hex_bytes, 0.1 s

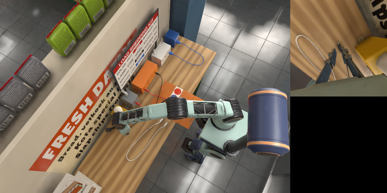R -223 1398 304, 0 100 0, -59 0 81, 21. Base. Camera 1451, -6 93 36, 100 7 0

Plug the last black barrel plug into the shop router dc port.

80680F846804812800DA6800800800
